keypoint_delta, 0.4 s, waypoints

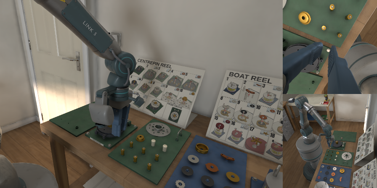R -63 350 499, -2 100 -2, -43 -2 -90, 19. Base. Camera 431, 3 37 93, 100 -7 0

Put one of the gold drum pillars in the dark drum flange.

R523527460498501495502500493 B500500500
